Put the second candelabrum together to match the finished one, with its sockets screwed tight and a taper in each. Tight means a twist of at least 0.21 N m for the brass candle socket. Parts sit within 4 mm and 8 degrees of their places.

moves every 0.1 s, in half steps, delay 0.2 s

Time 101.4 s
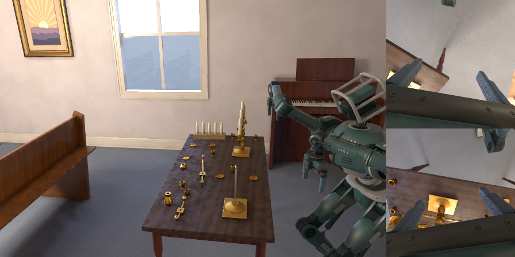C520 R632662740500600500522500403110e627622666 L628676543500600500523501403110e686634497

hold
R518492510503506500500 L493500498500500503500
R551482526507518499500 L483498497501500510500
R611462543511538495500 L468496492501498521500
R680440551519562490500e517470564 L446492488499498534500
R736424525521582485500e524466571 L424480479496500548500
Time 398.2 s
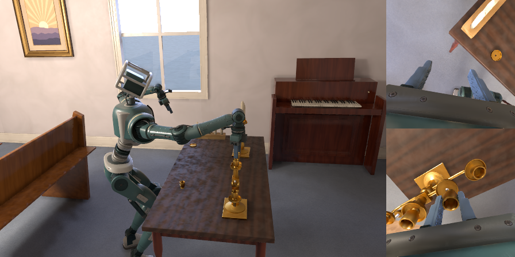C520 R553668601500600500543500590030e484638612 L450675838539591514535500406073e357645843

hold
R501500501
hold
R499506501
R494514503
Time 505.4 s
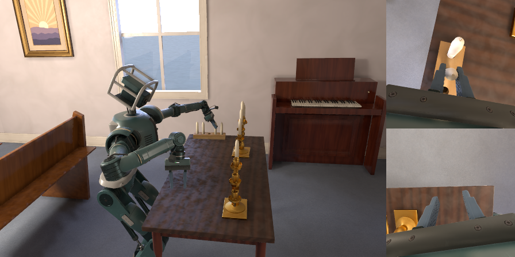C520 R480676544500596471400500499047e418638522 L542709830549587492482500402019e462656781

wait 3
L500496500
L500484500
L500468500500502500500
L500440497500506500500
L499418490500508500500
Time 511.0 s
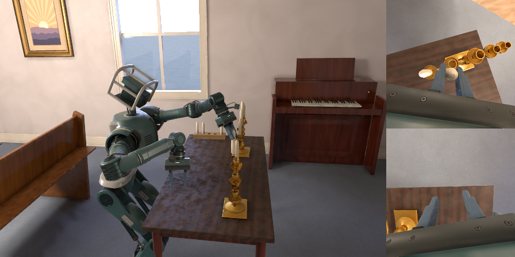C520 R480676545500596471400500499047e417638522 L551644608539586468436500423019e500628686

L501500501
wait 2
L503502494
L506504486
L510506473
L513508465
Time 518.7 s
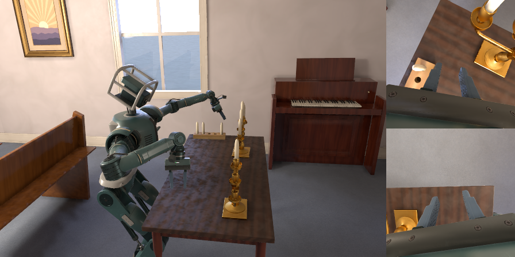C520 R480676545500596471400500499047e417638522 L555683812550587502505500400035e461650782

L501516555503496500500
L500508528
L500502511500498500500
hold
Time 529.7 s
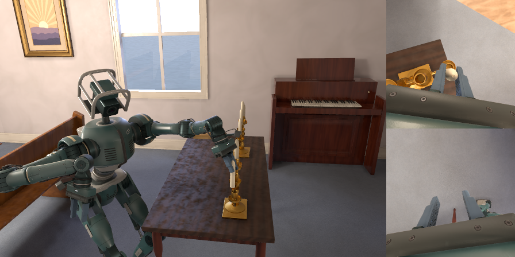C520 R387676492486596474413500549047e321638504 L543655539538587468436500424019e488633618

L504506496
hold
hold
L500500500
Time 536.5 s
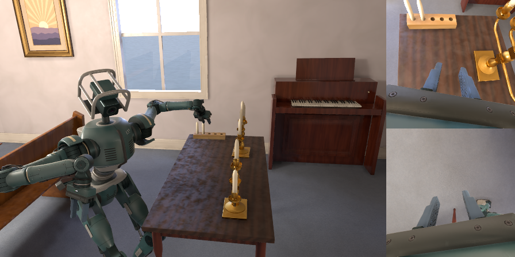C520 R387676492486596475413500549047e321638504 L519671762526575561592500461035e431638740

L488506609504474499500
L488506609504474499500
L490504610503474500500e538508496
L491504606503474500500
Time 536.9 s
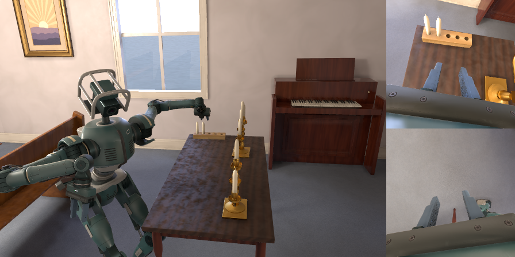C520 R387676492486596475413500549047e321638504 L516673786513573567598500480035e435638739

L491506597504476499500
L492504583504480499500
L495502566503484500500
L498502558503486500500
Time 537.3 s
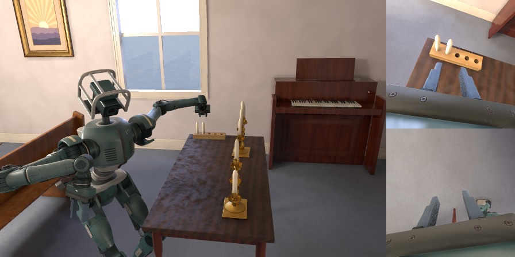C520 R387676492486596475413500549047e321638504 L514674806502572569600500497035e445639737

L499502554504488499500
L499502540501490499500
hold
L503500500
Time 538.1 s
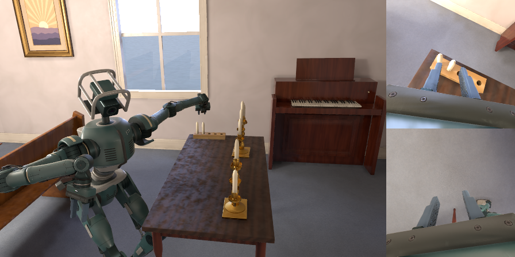C520 R387676492486596475413500549047e321638504 L512674820494571570600500509035e458641733

B490517500
L500504503500500500500 B486524500
B484527500
L501502501 B485525500
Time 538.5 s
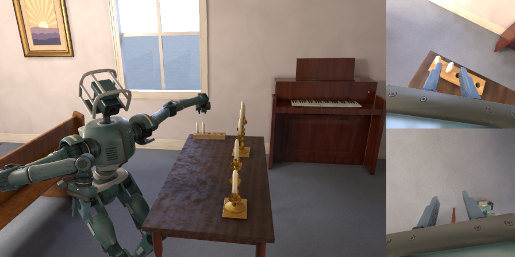C520 R388676498486596475413500549047e323638512 L513674825494571570600500509035e459641741

B489519500
B494511500
hold
hold
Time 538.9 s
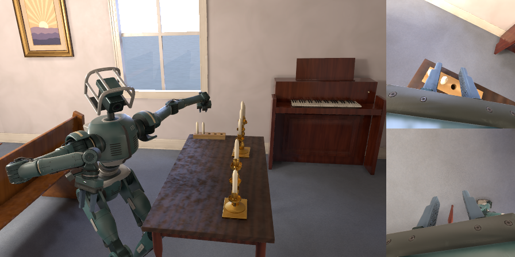C520 R390676510486596474413500549047e325638522 L515675838494571570600500509035e461641751

hold
L500500500
hold
hold
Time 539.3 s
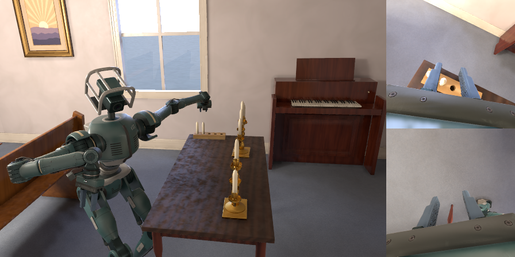C520 R390676509486596475413500549047e325638522 L515675837494571570600500509035e461641750

L500512500500500500496
L500526500
L500544500
L500556500
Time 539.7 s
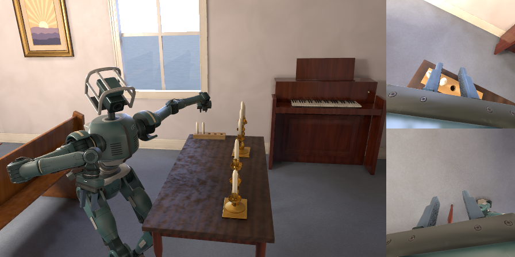C520 R390676509486596475413500549047e325638522 L515677837494571570600500509031e461642750

L501548499
L501532496
L500516497
hold
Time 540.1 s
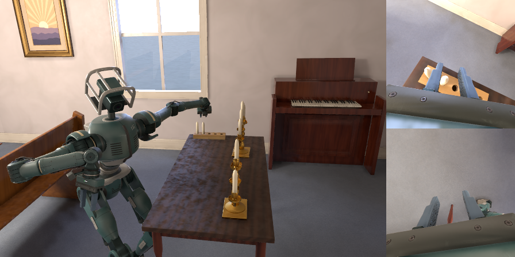C520 R390676510486596475413500549047e325638522 L515687837494571570600500509031e461645751

hold
hold
L499514501
L499532501
L497550500
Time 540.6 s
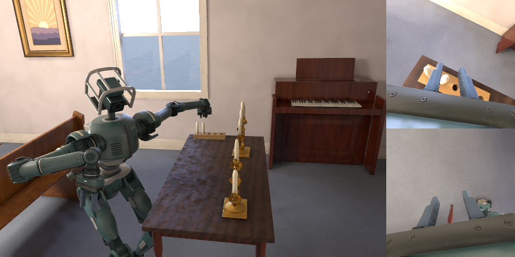C520 R390676509486596475413500549047e325638522 L515688837494571570600500509031e461645751

L496560501
L496558501e501530496
L499552499500502500500e504526499
L499542499
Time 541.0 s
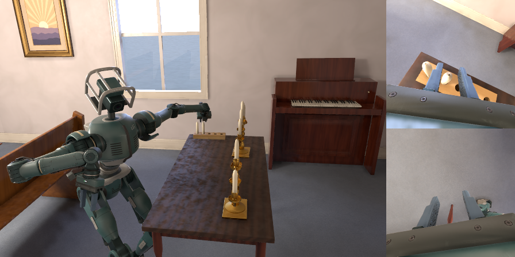C520 R390676510486596475413500549047e325638522 L514701837494571570600500509031e461650750

L500528500500500500500
L500514500
hold
L500500500
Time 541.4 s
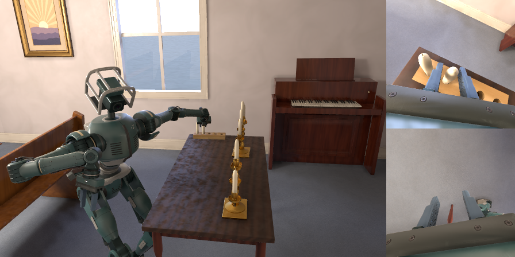C520 R390676510486596475413500549047e325638522 L514708837494571571600500508031e463653750

hold
hold
L500500500500500500469
hold
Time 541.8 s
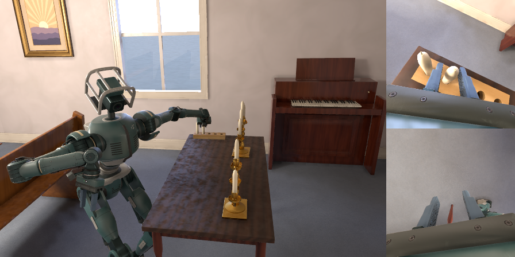C520 R390676510486596475413500549047e325638522 L514708837494571570600500508031e463653750

hold
hold
hold
hold
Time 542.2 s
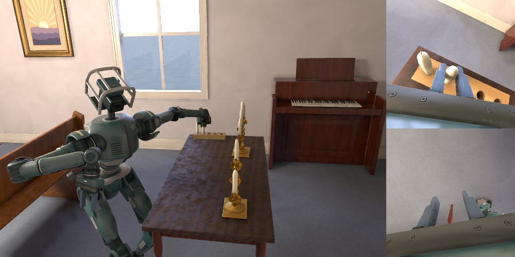C520 R390676510486596475413500549047e325638522 L514708837494571570600500508019e463653750

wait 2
L500498500
L500486500
L499468499
L499440496
L502422487500504500500
L505438462500512500500
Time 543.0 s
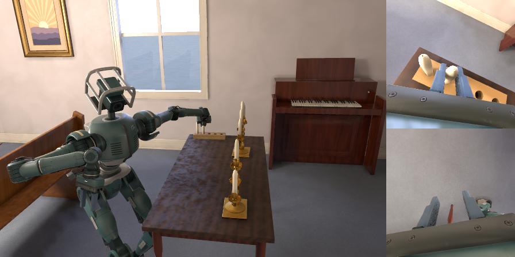C520 R390676510486596474413500549047e325638522 L514701837494571570600500508019e460649751

L507464438500518500500e425476523
L507478424500522500500
L509482408500526500500
L510482395499528501500
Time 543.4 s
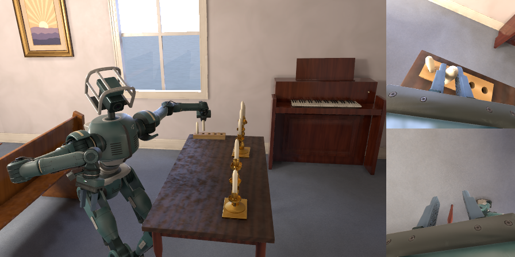C520 R390676510486596474413500549047e325638522 L516691827502571571600500498019e446643756

L510482390499530501500
L512484388497530500500e453494504
L512484388497530500500
L513482390499532501500
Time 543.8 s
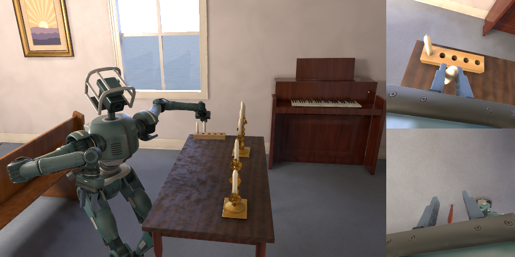C520 R390676510486596474413500549047e325638522 L518686804517570569597500476019e434639757

L512482388500532500500
L510482387500532500500
L512482388499530501500
L512482388497530500500e500502500
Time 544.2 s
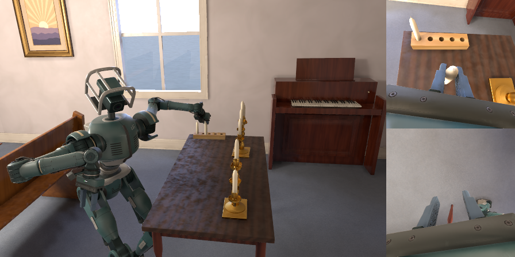C520 R390676510486596474413500549047e325638522 L521681777534570563587500451019e429636757

L512484386497532500500e506504500
L512482388499532501500e514504500
L512482388499530501500
L512482386499530499500
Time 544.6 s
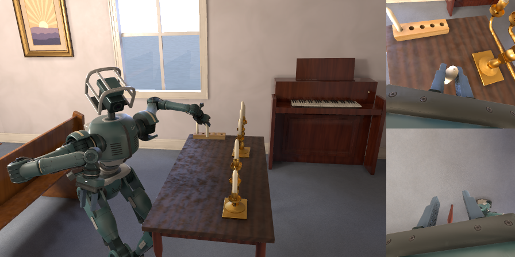C520 R390676510486596474413500549047e325638522 L523677755546571554576500435019e430636757

L510482387500532500500
L510480387500532500500
L510480387499532501500
L509480388499530501500
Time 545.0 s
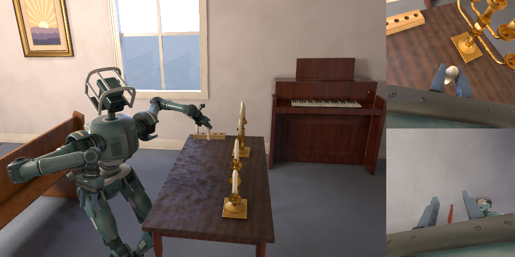C520 R390676510486596474413500549047e325638522 L525673731557570542558501419019e438636756

L510480387500530500500e574516487
L510480387500532500500
L510480387500532500500
L509480388500530500500
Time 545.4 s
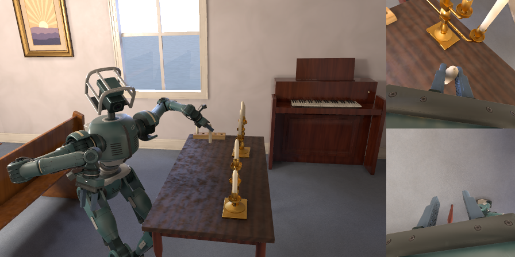C520 R390676510486596474413500549047e325638522 L527668706565571527538500407019e454639753

L507480387499530499500
L507480387499530499500
L507480387500532500500
L507480387500532500500
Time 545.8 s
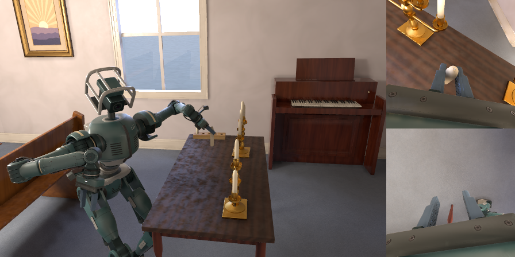C520 R390676510486596474413500549047e325638522 L529664681570571511515500401019e474643743

L506480388500530500500
L505480387499530499500
L506480386499530499500e562512418
L505480387500530500500e554504417
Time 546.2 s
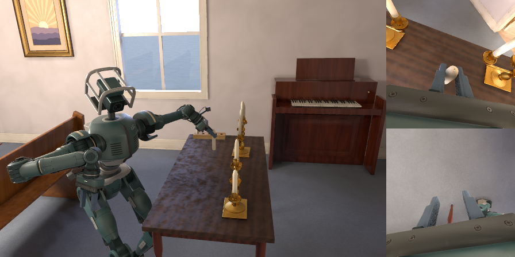C520 R390676510486596474413500549047e325638522 L531659652570571492489500401019e491648726

L505480387500532500500
L503480388499532499500
L502480387499530499500
L502480387499530499500
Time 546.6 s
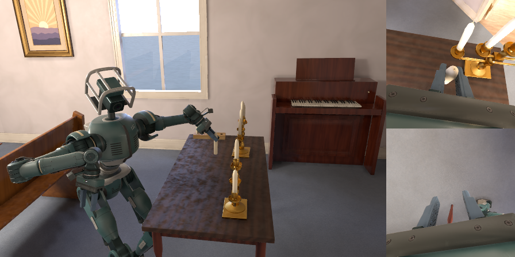C520 R390676510486596474413500549047e325638522 L531656630567571478469501405019e502649707

L502480387499530499500
L503480388497530500500
L503480388500532500500
L503480388500532500500
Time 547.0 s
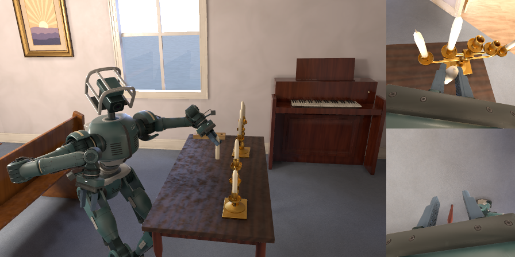C520 R390676510486596474413500549047e325638522 L532651602559571462446500416019e506648688

L502480387497530500500
L500480391497530500500
L502480398499528499500
L501482412499524499500
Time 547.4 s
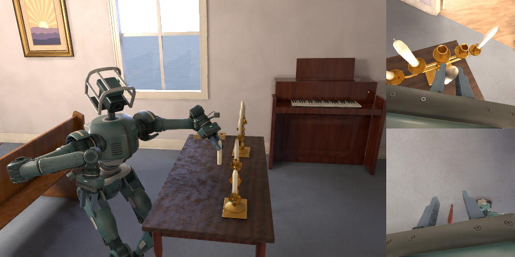C520 R390676510486596474413500549047e325638522 L532647580550571451430500429019e506645670

L501488435499518499500
L502492459499512499500
L503496483
L500498497
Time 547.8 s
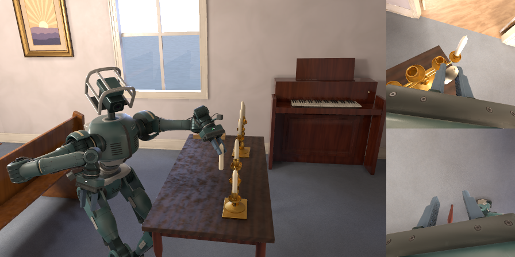C520 R390676509486596474413500549047e325638522 L532644563541571443419500442019e503643658

hold
L501500501
L504500499
L511502497
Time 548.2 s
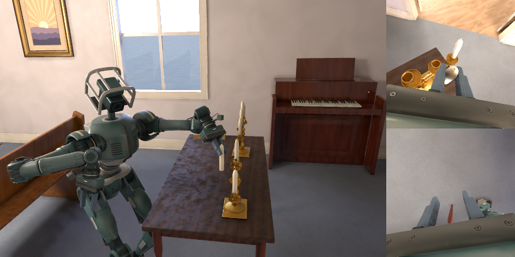C520 R390676510486596475413500549047e325638522 L532644562541571442418500443019e503642658

L521502493
L537502489
L547502488
L550504485
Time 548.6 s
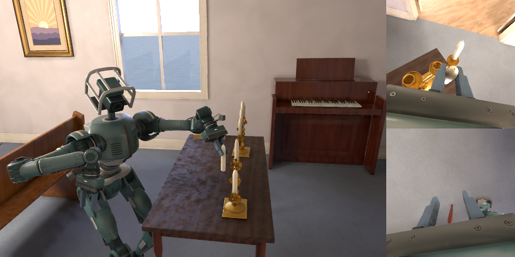C520 R390676510486596475413500549047e325638522 L536644561541571442418500443019e503642656

L545506487
L531508489
L517506495
L507504499
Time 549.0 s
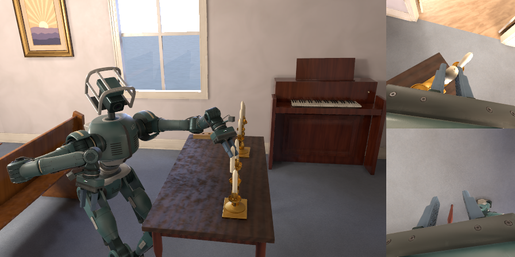C520 R390676509486596475413500549047e325638522 L547646558540571442418500443019e501641652

hold
hold
hold
L499502499
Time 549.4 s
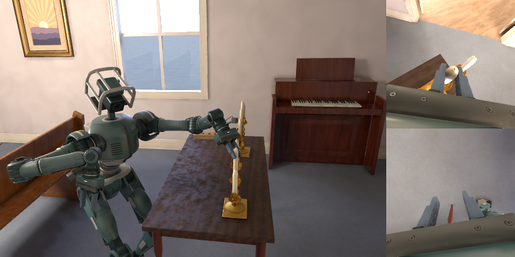C520 R390676510486596475413500549047e325638522 L548646558541571442418500443019e501641652

L499504499
L499508499
L500510500
L500510500
L500510500
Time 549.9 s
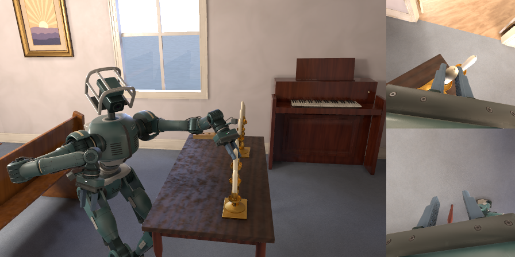C520 R390676510486596475413500549047e325638522 L548648557541571442418500443019e501642652

L500512500
L500510500499500501500
L500510500
L499510499
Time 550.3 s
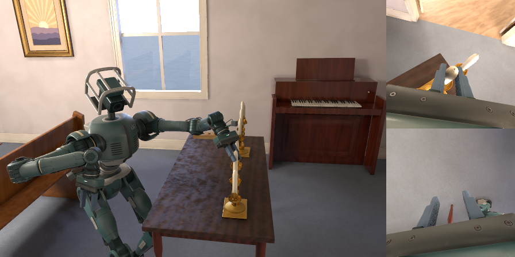C520 R390676510486596475413500549047e325638522 L548650557541571442418500443019e502643652

L499510499
L499510499
L499510499
L499508499
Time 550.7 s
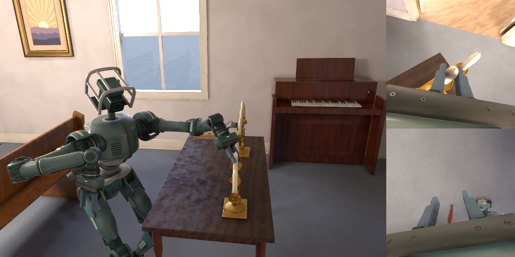C520 R390676510486596475413500549047e325638522 L548652557541571442418500442019e502644653

L499504499
L499502499
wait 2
L499502499500502500516
hold
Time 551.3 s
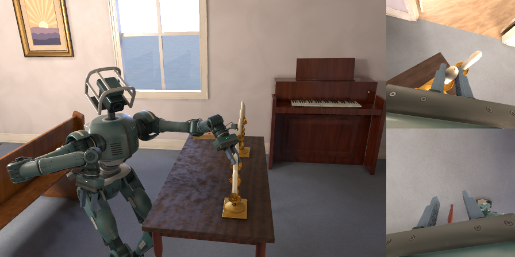C520 R390676510486596474413500549047e325638522 L548653557541571442418500442019e502645653

L501500499499500501500
hold
hold
hold
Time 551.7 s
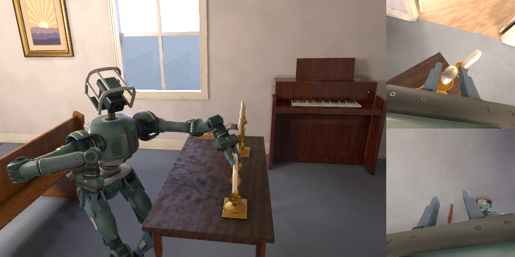C520 R390676510486596475413500549047e325638522 L547653557540571442418500443035e502645653

L499498504
L491492514
L485488531500498500500
L479486559501496501500
L479490585503492503500
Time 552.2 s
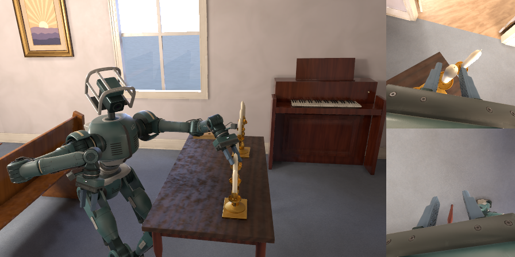C520 R390676509486596475413500549047e325638522 L546652559540570442418500443035e503646657

L483498600503488503500
L487506607503486503500
L487508610503486503500
L487508610504486504500
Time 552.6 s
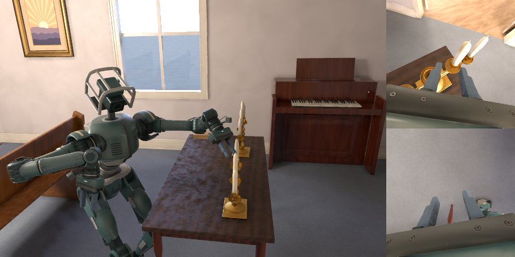C520 R390676509486596475413500549047e325638522 L542651581544572446423500436035e507648675

L488506612504486504500
L488506612504486504500
L488508609504486504500
L488508609504486504500
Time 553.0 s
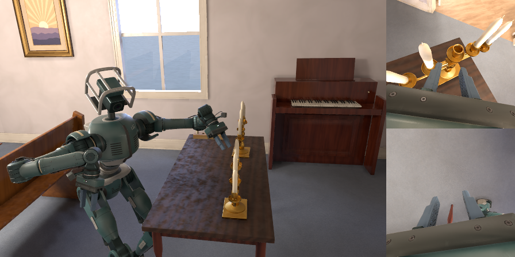C520 R390676509486596475413500549047e325638522 L539652602548573452429500429035e505650695

L487508610504486504500
L488506612503486503500
L488506612503486503500
L487506610503486506500
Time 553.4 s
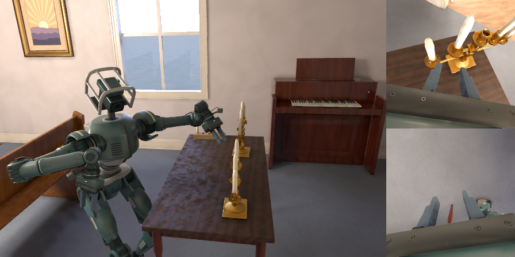C520 R390676509486596475413500549047e325638522 L536653626551575459437500422035e498649716

L487506610503486506500
L488506609503486503500
L488506609503486503500
L487506610501486504500e408478569
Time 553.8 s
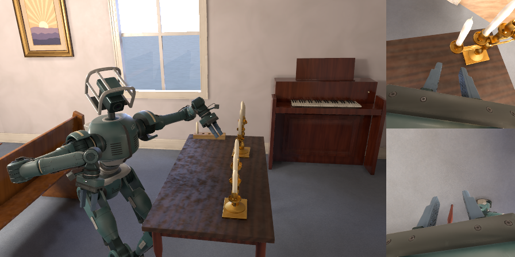C520 R390676510486596475413500549047e325638522 L534654651553577466446500416035e483645736

L486506609501486504500
L487504607501486504500
L488504609501486504500
L487506610501486504500e413500531
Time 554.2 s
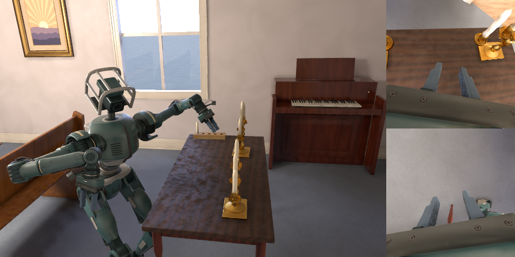C520 R390676510486596475413500549047e325638522 L530656678555579473457500410035e461640750

L486506609503486503500
L487506610503486503500
L487506610503486506500
L487508607501486504500
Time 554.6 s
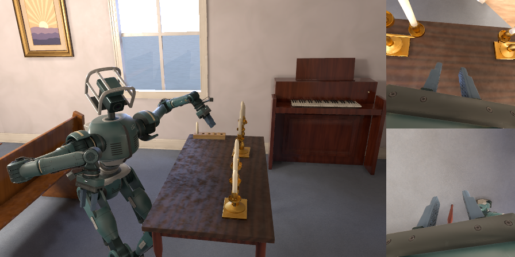C520 R390676510486596475413500549047e325638522 L528657699556580479465500406035e442641756

L486512606501486504500e443510505
L484514607503488503500e445516503
L481516607503488503500e450514501
L479522604501488504500e455514499
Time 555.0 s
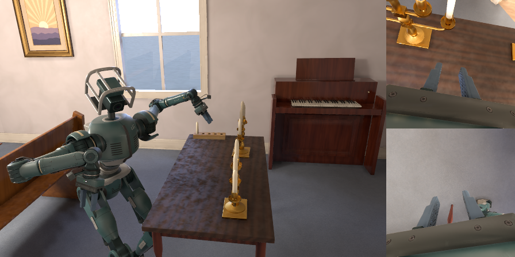C520 R390676510486596475413500549047e325638522 L524659726555582486476500403035e429643758

L480526603500488503500
L480528603500488503500
L477530603501490501500
L477532600501490501500e477516497
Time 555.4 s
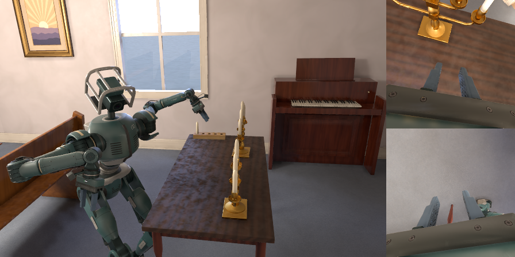C520 R390676510486596475413500549047e324637522 L520665749554584491485499401035e420646757

L477534600501490504500e490516498
L477532600501490504500
L477532600501490501500
L476532601501490501500
